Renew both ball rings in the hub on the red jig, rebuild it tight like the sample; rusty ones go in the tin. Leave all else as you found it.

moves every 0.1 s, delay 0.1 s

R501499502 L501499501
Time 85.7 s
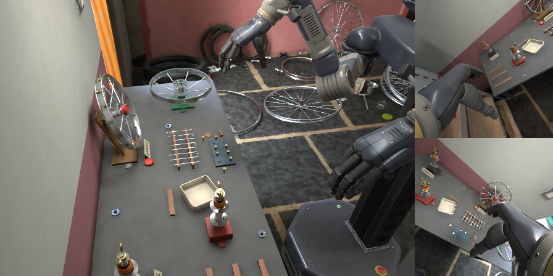C540 R524611454500600500402500479096t515488623i521606624m504606625r487607622l472604602e591621449 L570614348500600500598500521096t515512623i521394624m504394625r487393622l472396602e633626336

Rm500498500
Ri498500500m500481499r500489501l500498501
R501500501i496500500m500456485r500458494l502476507 L501499502
Ri495500500m502445462r502437467l506446496
Rm502460457r503450448l507440468
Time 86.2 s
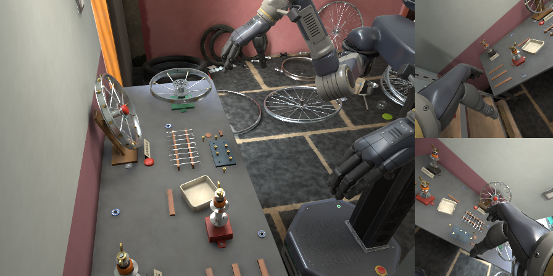C540 R524611454500600500402500479076t515488623i517605624m505552599r488549602l476562605e591621449 L570614348500600500598500521096t515512623i521394624m504394625r487393622l472396602e633626336

Ri498500500m502483470l505462455
Rl501489465
Rm500499494l500500486
Rm500500495r500501495l500501494
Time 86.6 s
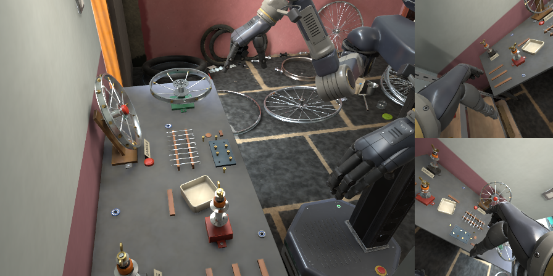C540 R524611454500600500402500479072t515488623i515605624m506543578r490539571l478538563e591621449 L570614348500600500598500521096t515512623i521394624m504394625r487393622l472396602e633626336

R501498502 L501497501
R501493502e500494500 L501493501e500494500
R501486502e500487500 L501487502e500488500
R501481501e500482500 L501481502e499482500
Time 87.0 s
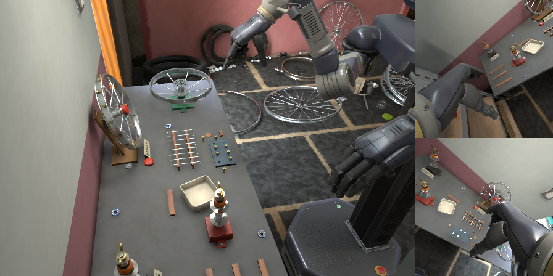C540 R523607454500600500402500479072t515488623i515605624m506544574r490540566l479539560e591618449 L570610348500600500598500521096t515512623i521394624m504394625r487393622l472396602e634623336

R501477501e499478501 L501476502e499478501
R501475502e499477502 L501474501e498477501
R501477502e499479502 L501477501e498479501
R501483501e499483500 L501482502e499483500
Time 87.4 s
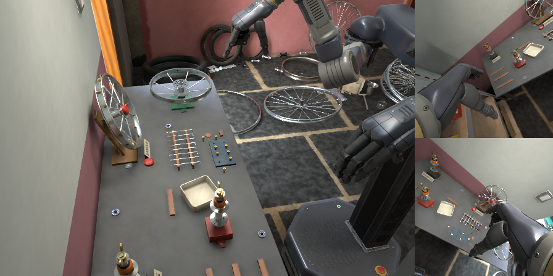C540 R523596454500600500402500479072t515488623i515606624m506544574r490540566l479539560e590608450 L570599348500600500598500521096t515512623i521394624m504394625r487393622l472396602e633614336

R501481501e499482500 L501481502e500482500
R501480501e500481500 L501480501e500481500
R501480502e500481500 L501479501e499481500
R502480502e500481500 L501479502e499481500
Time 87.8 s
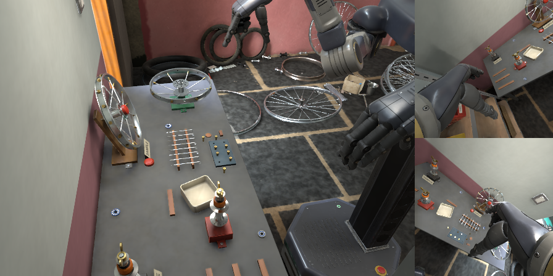C540 R523589454500600500402500479072t515488623i515606624m506544574r490540566l479539560e590600450 L570592348500600500598500521096t515512623i521394624m504394625r487393622l472396602e633605336

R501479502e499480500 L501479502e499480500
R501480501e500480500 L501480502e500481500
R501481501e500481500 L501480502e500482500
R501482501e499483500 L501481501e500483500
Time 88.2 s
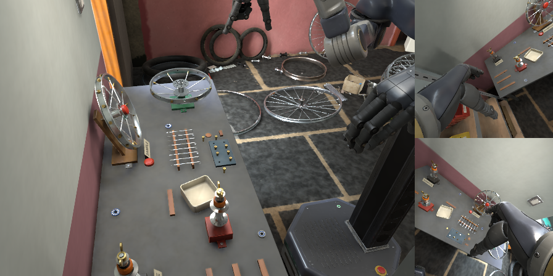C540 R523579454500600500402500479072t515488623i515606624m506544574r490540566l479539560e590591450 L570582348500600500598500521096t515512623i521394624m504394625r487393622l472396602e633597336

R501479502e499480500 L501479501e499480500
R501478502e500479500 L501478502e500479500
R501481502e500481499 L501481502e500482500
R501487502e500487498 L502486502e501487499
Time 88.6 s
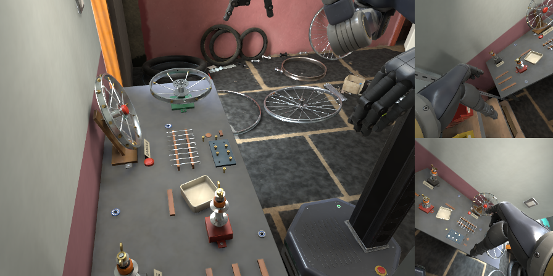C540 R523571454500600500402500479072t515488623i515606624m506544574r490540566l479539560e590582449 L570574348500600500598500521096t515512623i521394624m504394625r487393622l472396602e633588336

R501493501 L501492501
hold
hold
L501498502
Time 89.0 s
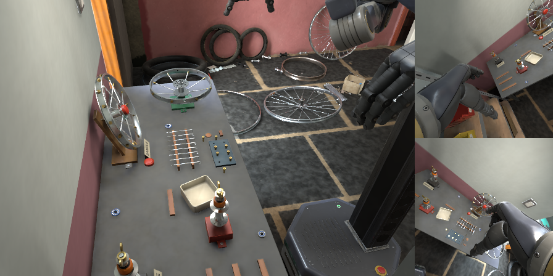C540 R523570454500600500402500479072t515488623i515606624m506544574r490540566l479539560e591581449 L569573348500600500598500521096t515512623i521394624m504394625r487393622l472396602e633586336

hold
Lt500499500i500501500m500501500r500501500
L501502506500502500500t500491501i500509501m500509500r500509500l500507504e503502499
L499508513500504500500t500488501i500513501m500512500r500512500l500509505e507503498
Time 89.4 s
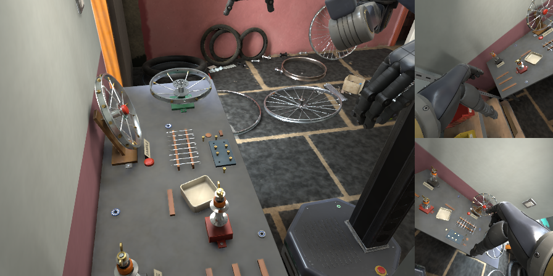C540 R523570454500600500402500479072t515488623i515606624m506544574r490540566l479539560e590581449 L569574349500600500598500519091t515506624i521401625m504399625r488399622l472399604e634586336

L497518524500508500500t500485501i500514501m500512500r500512500l501509504e511504497
L494527535500512500500t500487500i500512500m500512500r500512500l501510504e515506496
L493533544500516500500t500488500i500511500m500512500r500512500l500508502e516506496
L492538550500518500500t500489500i500510500m500512500r500512500l500509502e506511498
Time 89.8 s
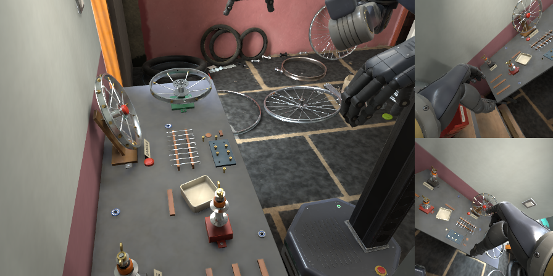C540 R523570454500600500402500479072t515488623i515606624m506544574r490540566l479539560e590581449 L567585362501600500600499503062t515492624i521415626m504413625r488413622l473410609e640588334

L492541552500519501500t500495500i500505500m500505500r500505500e492522500
L491541552501519501500t500497500i500504500m500505500r500505500l500505500e482529504
L491540552501519500500t500497500i500503500m500502500l500504500e479527506
L491540552500519500500t501481497i500511498m500506499
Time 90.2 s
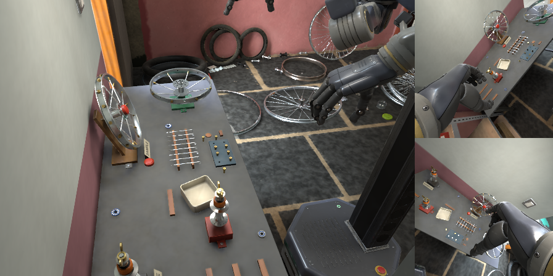C540 R523570454500600500402500479072t515488623i515606624m506544574r490540566l479539560e590580449 L563603384500600500597500474049t515485624i521422626m504421625r488421622l472418609e634598336

L492541552500519500500t500493499i500504499m500502499
L492540551500519500500t500504500i500497500m500500501
L491540551501519501500m500498501e473530518
L491540551501518501500
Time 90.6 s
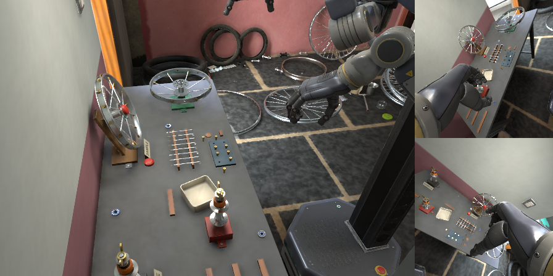C540 R523570454500600500402500479072t515488623i515606624m506544574r490540566l479539560e590581449 L558621406500600500585500448044t515482624i521423625m504422626r488421622l472419610e623610342

L492539549500517500500
L493535545500516500500
L495528537500514501500
L496519526500509501500
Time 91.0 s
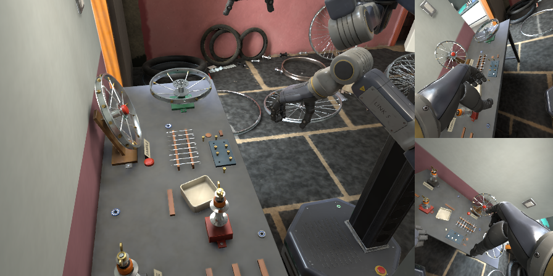C540 R523570454500600500402500479072t515488623i515606624m506544574r490540566l479539560e590581449 L555638427500600500569499427047t515484624i521422625m504422626r488421622l472419610e613619350

L499511514500505500500
L500503505
L501500501
hold
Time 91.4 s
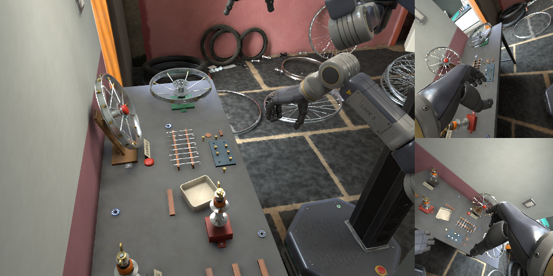C540 R523570454500600500402500479072t515488623i515606624m506544574r490540566l479539560e591581449 L554640429500600500567500426047t515484624i521422625m504422626r488421622l472419610e612620352

hold
hold
hold
L501498502
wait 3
B502500502
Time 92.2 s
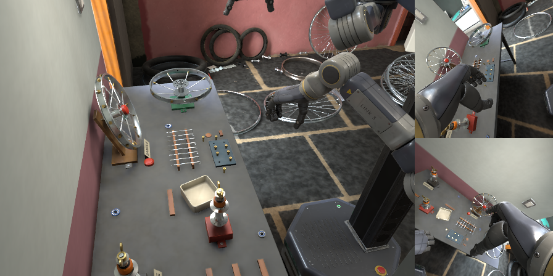C540 R523570454500600500402500479072t515488623i515606624m506544574r490540566l479539560e590581449 L554639429500600500567500426047t515484624i521422625m504422626r488421622l472419610e612620352

B509499506
B518498512
B526497518
R496502501 B534497523
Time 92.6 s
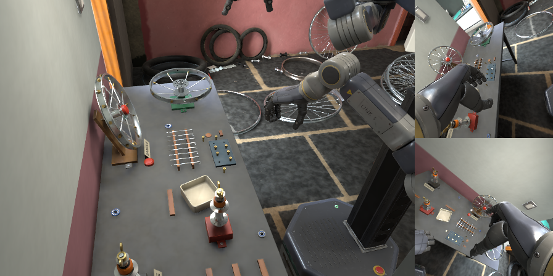C540 R520570450500600500403500476072t515488623i515606624m506544574r490540566l479539560e584581446 L551639426500600500569500427047t515484624i521422625m504422626r488421622l472419610e608620350

B541497527
B546496530
B549496533
B551496536
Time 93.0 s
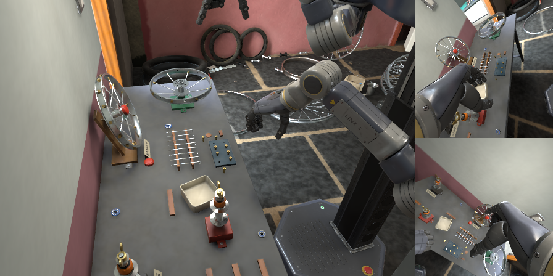C540 R502570435500600500405500468072t515488623i515606624m506544574r490540566l479539560e567581436 L535639414501600500575499433047t515484624i521422625m504422626r488421622l472419610e600620342

L502499501 B552496536
B552496535
B550496534
B546496532
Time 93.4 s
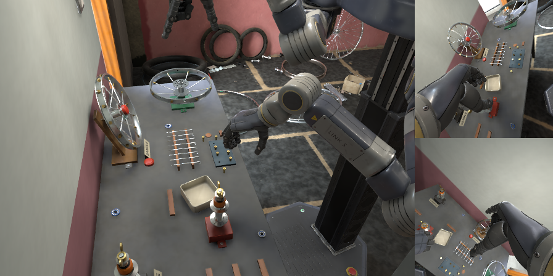C540 R481570412500600500410500457072t515488623i515606624m506544574r490540566l479539560e548581422 L517639394501600500582499443047t515484624i521422625m504422626r488421622l472419610e591620333

B541496528
B536497524
B528497519
B520498514
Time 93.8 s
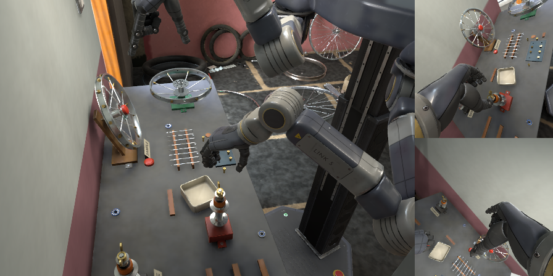C540 R470570396500600500413500450072t515488623i515606624m506544574r490540566l479539560e536581412 L507639381501600500586499449047t515484624i521422625m504422626r488421622l472419610e585620325

B511499508
hold
hold
hold
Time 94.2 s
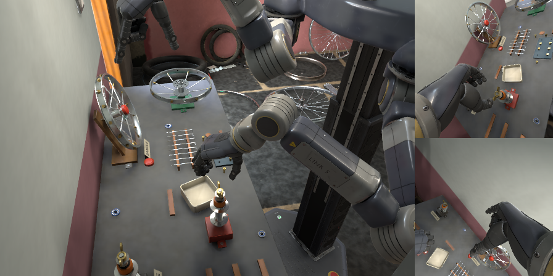C540 R469570393500600500414500449072t515488623i515606624m506544574r490540566l479539560e534581410 L506639379500600500587500451047t515484624i521422625m504422626r488421622l472419610e584620324

hold
hold
hold
hold
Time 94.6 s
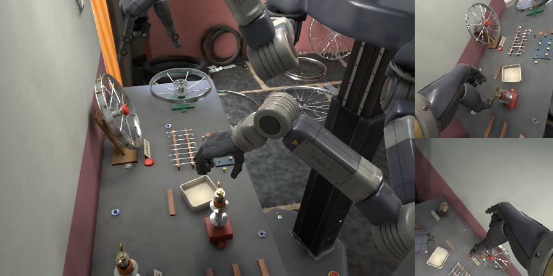C540 R468570393500600500414500449072t515488623i515606624m506544574r490540566l479539560e533581410 L505639379501600500587499451047t515484624i521422625m504422626r488421622l472419610e584620324

hold
hold
hold
hold
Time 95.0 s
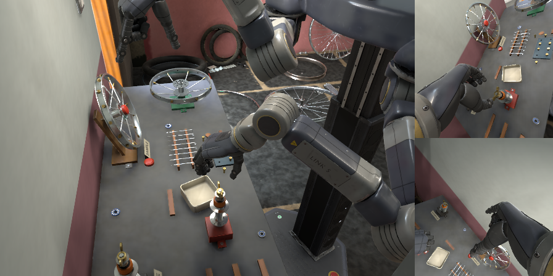C540 R468570393500600500414500449072t515488623i515606624m506544574r490540566l479539560e533581410 L506639379500600500587500451047t515484624i521422625m504422626r488421622l472419610e584620324

R498499503499501501500
R494496506498503502500
R490492509496506504500e490504502
R486489512495508506500e484507504
